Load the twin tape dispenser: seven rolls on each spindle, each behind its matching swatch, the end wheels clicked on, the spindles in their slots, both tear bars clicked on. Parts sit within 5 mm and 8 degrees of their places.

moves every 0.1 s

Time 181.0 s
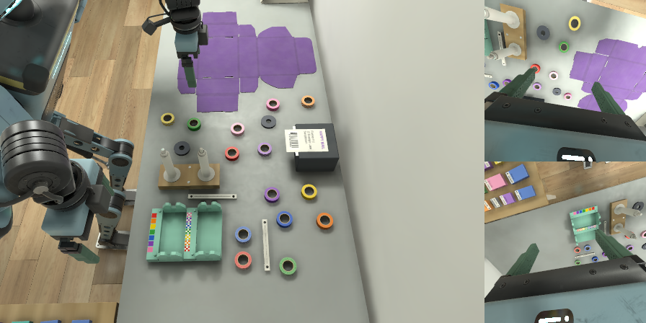C559 R438644305500600499502501600110e367607281 L467664419500600500501500600110e443620492

hold
B500499500
B501495500
B502490501
B502486501
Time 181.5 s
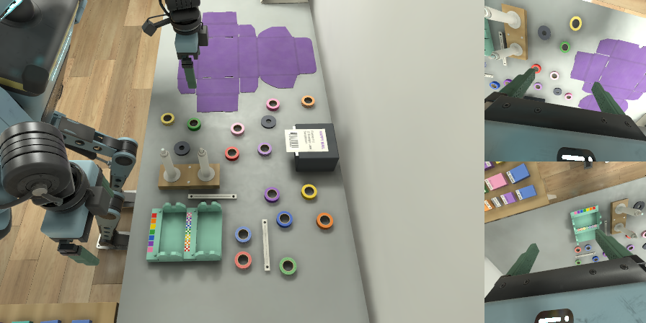C559 R438644303500600499502501600110e367607279 L467664417500600500501500600110e444620490

B503482501
B504477501
B505474501
B505471501
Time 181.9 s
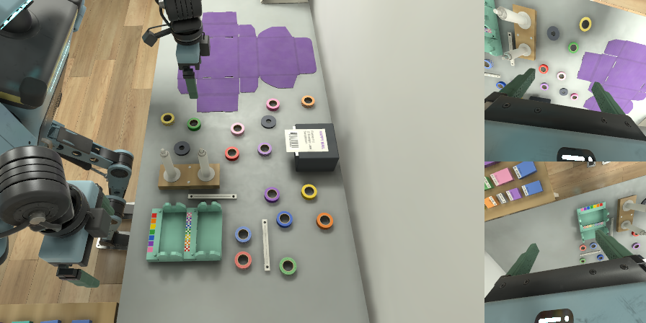C559 R440644295500600499502501600110e369607270 L469664409500600500501500600110e445620481

B505468502
B505466502
B506464502
B507463502
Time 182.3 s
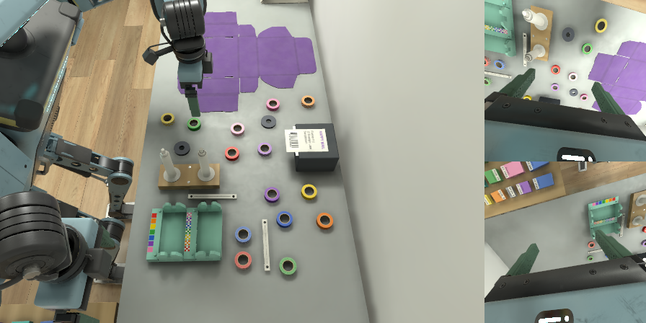C559 R443644281500600499501501600110e372607255 L471664395500600500500500600110e447620466

B507463502
B506464502
B506465502
B505466502
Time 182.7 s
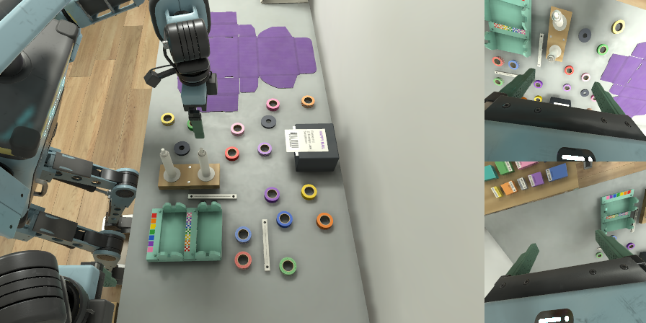C559 R447644264500600499500501600110e376607239 L474664378500600500500500600110e449620451

B505468502
B505471502
B505474501
B504478501
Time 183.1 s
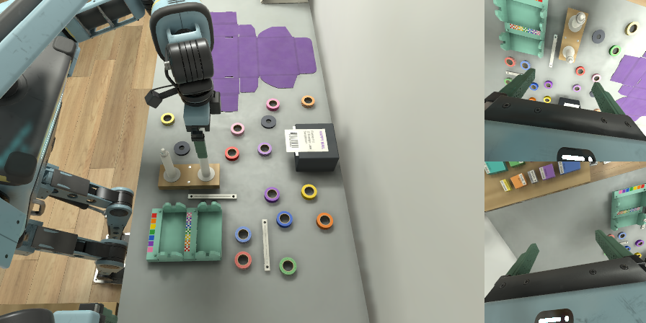C559 R450644251500600499500501600110e379607226 L476664365500600500499500600110e451620438

B503482501
B502486501
B502490500
B501495500
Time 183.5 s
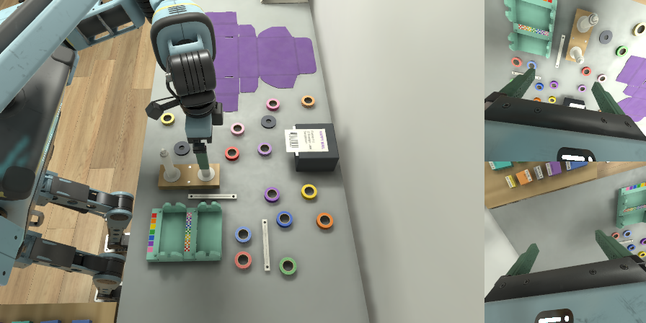C559 R451644244500600499500501600110e381607219 L478664359500600500499500600110e452620432

hold
hold
hold
hold
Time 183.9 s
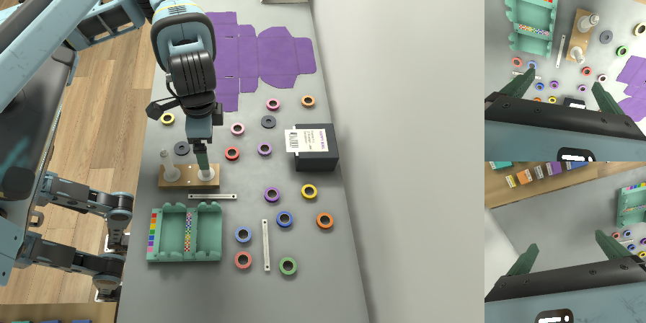C559 R451644245500600499500501600110e381607219 L478664359500600500499500600110e452620432

hold
hold
R500500500500501499500
R502502498501502498500
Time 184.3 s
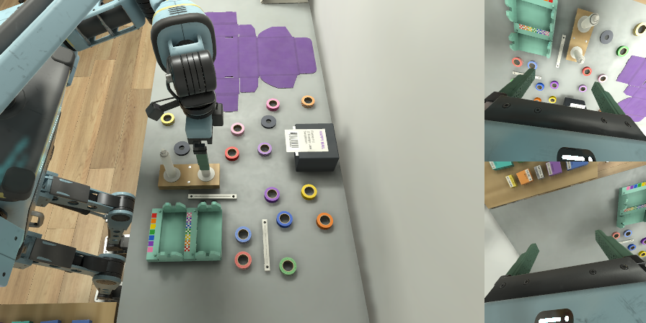C559 R451644244501600499500501600110e380607219 L478664359500600500499500600110e452620431

R503504497501504498500
R504505496501506497500
R505505495502507496500
R507507494502508494500e495510495
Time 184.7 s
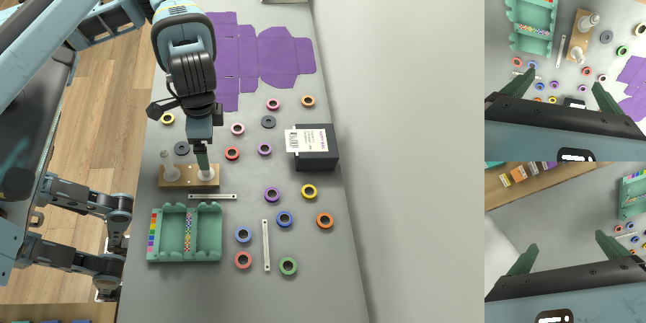C559 R453646243505600501508498600110e380610217 L478664359500600500499500600110e452620431

R508509494503509493500e494511495
R510509494504510493500
R512510494505512492500
R514511494505513491500e496519493
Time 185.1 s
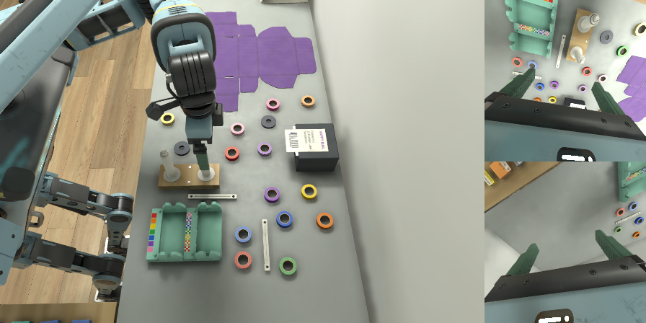C559 R458650240517598506523490597110e377617215 L478664359500600500499500600110e452620431

R516512496506513491500e496519494
R518512498507514490500e498524493
R520513501508514489500e500527493
R523512504509514489500e502526494
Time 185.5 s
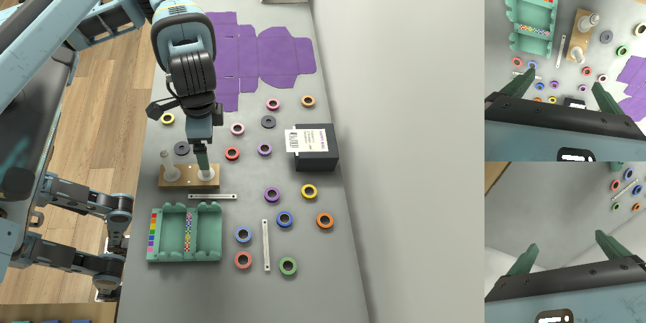C559 R464655239531594510538478590110e377627212 L478663359500600500499500600110e452620431

R526511507511514489500e506527495
R529509512512513488500e509529496
R532507517513512488500e512529497
R534504523514511487500e515529499
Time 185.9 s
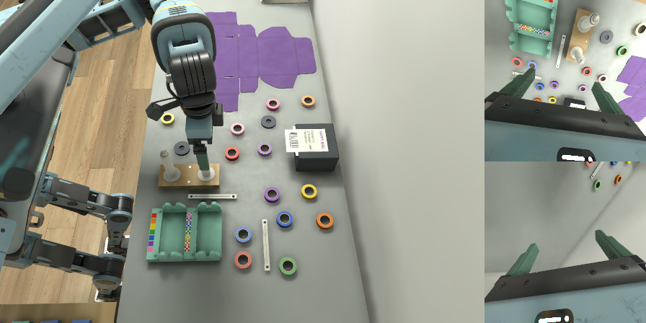C559 R476659244550585518549455575110e381639210 L478664359500600500499500600110e452620431

R538501528514509485500e518527501 Le499500500
R541498532511505482500e520523502
R541494533504501477500e519517503
R532495527495496476500e510510502
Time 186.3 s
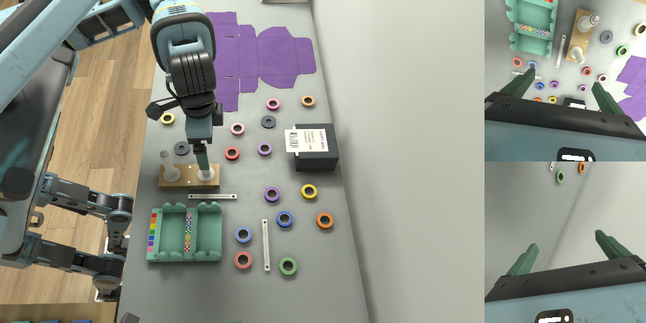C559 R493659257570566526542431559110e389650211 L478663359500600500499500600110e452620431

R523495522489492476500e504506501
R517495522485489476500e503502501
R510496525483487476500e500501500
R504495531483485475500e499501500
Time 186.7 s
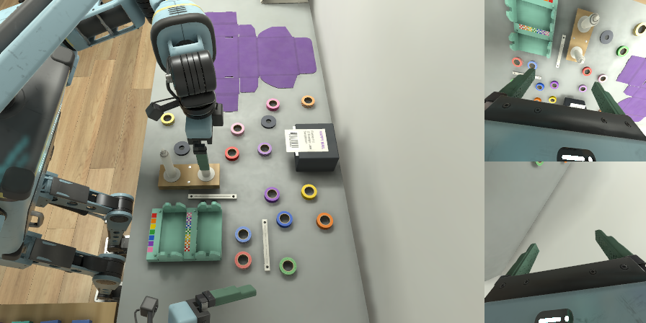C559 R502657270587538530502435576110e391652212 L478664359500600500499500600110e452620431

R497495537483483475500e499502500
R491493541482481475500e500501500
R487493543482480475500e501503500
R484489542481479474500e502502500
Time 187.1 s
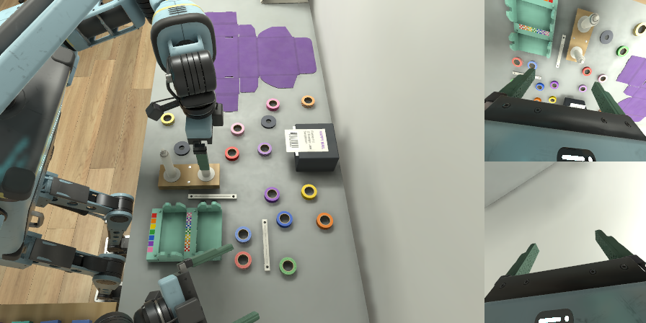C559 R498654287586514548459464584110e391653212 L478664359500600500499500600110e452620431

R483485538480480472500e503501500
R485479533479482469500e508500502
R487477529477484467500
R489478525475485466500
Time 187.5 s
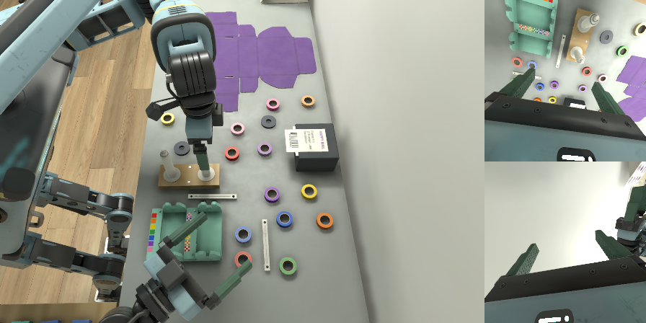C559 R491647301573497568433509573110e394653212 L478664359500600500499500600110e452620431

R488483523474486466500
R487489523473487467500
R486496521473487469500
R486502519472487470500
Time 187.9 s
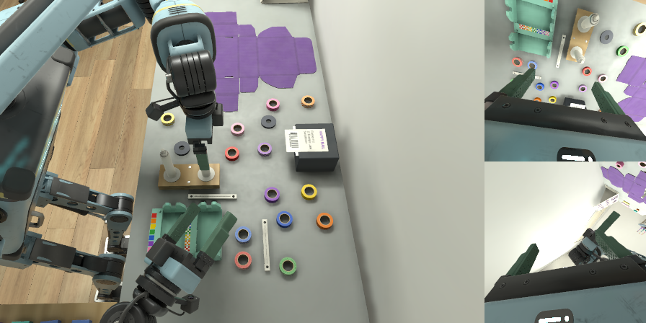C559 R485641312551494586444573538110e400649213 L478664359500600500499500600110e452620431

R488509515472487471500
R490513511472488473500
R493517506471489475500
R496520502471489476500e509488503
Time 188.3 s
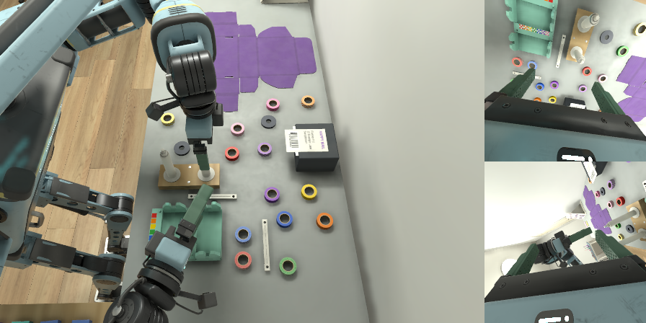C559 R480645317537511592474597499110e404646215 L478664359500600500499500600110e452620431

R499521498471489477500e507488502
R502521492472490479500e506488502
R504522488472491481500e505488502
R506520484473492483500e504487502 Le500499499
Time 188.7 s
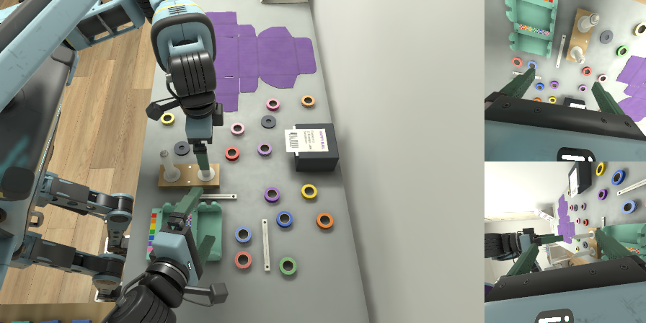C559 R480655315531538587512589457110e406641216 L478664359500600500499500600110e452620431

R508518481474493485500e502487502
R510515478475494486500e502488502
R511511476476495487500e503488503
R511509475477496489500e501487502
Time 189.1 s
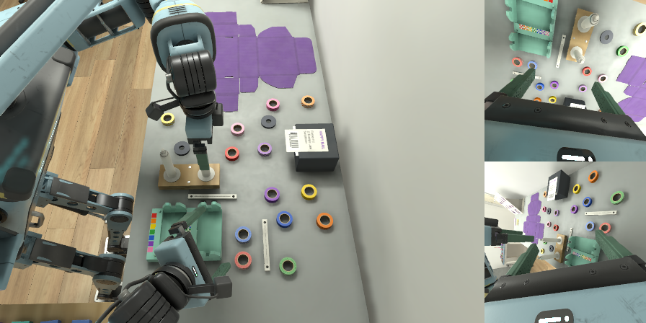C559 R485663304535564569539557427110e407635217 L478663359500600500499500600110e452620431

R511508475478497491500e500489501
R510506475480497492500e501491502
R509503476482498493500e499491501
R509501478484498494500e500493501
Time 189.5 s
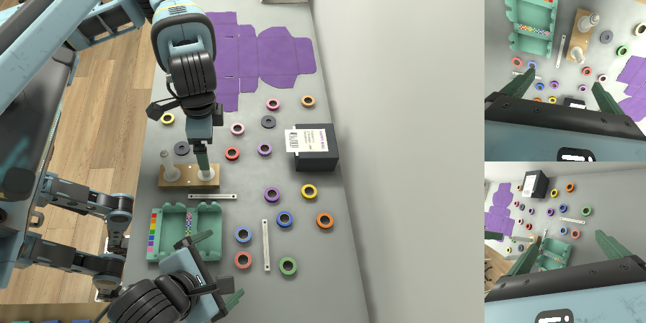C559 R490665295541575551548530417110e408631218 L478664359500600500499500600110e452620431

R508500480486499495500e500494501
R507499482488499496500e500495501
R505498484490499496500e499494501
R504499487492500497500
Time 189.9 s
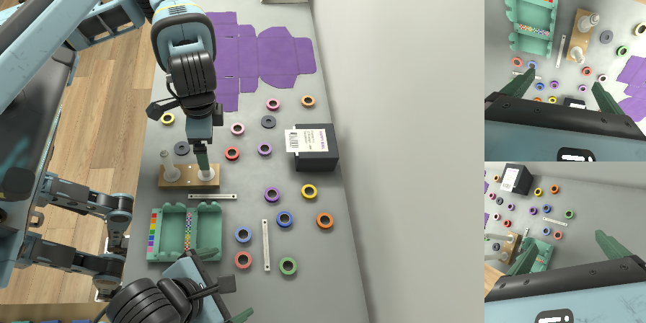C559 R493665285547581535551507415110e407629218 L478664359500600500499500600110e452620431

R503499491494500498500
R502500494496500499500
hold
hold
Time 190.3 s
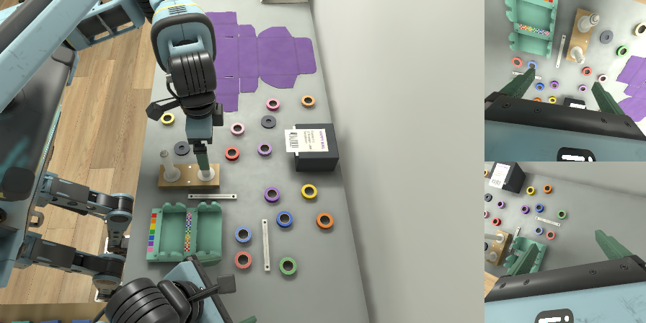C559 R494664282549582530552500414110e407628218 L478664359500600500499500600110e452620431

hold
R508506507500500500460 L501503503499496501460
R517512514500500500460e520501509 L502507506498492502460
R526519522499500500460 L504512510496488504460
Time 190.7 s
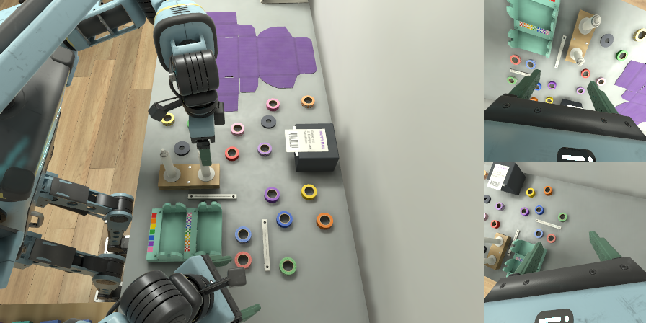C559 R499668286549582530551500414082e411628220 L478666361498600498491502600084e452621433

R531523527500500500469 L505515512495485505466
R534525530 L505516513495484505500
R535526530 L505516513495484505500
R535526530 L505517514495483506500
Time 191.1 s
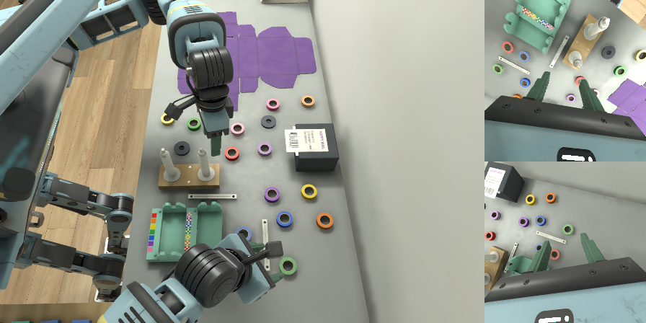C559 R514679300549582530552500414058e427628231 L480673366492599488466508594058e452627441

R535526530 L506518514494483506500
R535525530 L506520514494484505500
R535525530e532509536 L506520514495484505500
R535526529e531510539 L505518512495483505500
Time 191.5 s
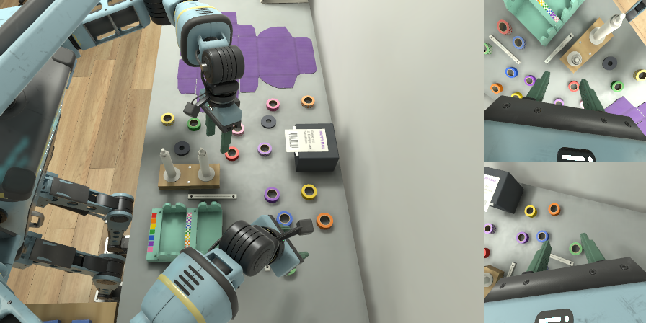C559 R527689312549582530552500415058e442632246 L483680372488597479446512583058e450634450

R535526529500501500500e529516542 L504517510495483505500
R535525529e527521544 L504515509495484505500
R535526529e523524546 L504515508495484505500
R534525528e519523549 L504515507495484505500
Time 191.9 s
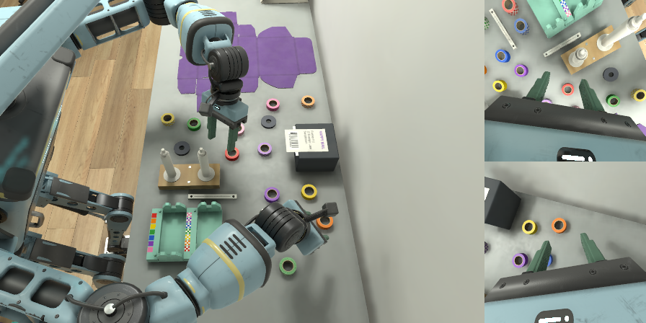C559 R544702327548582529551500414058e453641265 L484688376488593467423512563058e447640458

R532523527 L504515507495484505500
R527517522 L504516507495484505500
R519515515 L504518508495484505500
R511507507 L504518508495484505500
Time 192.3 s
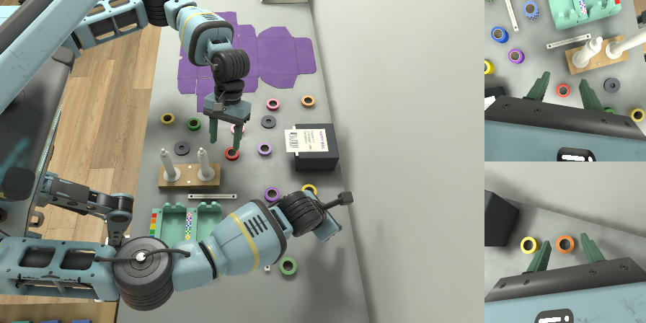C559 R554710336549582530551500414058e458650286 L486695379490590457409510541058e444645464

L505518508495483505500
R501499499 L505518509495483505500
R500500500 L505519509495484505500
L505518509495484505500
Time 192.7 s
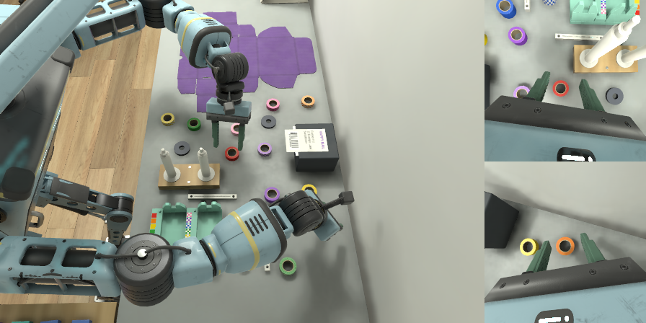C559 R554710336549582529551500414058e458651288 L489703383495585448401504516058e440651469

L505517509495484504500
L504514507496487503500e492504510
L503511504497491503500
L502505502
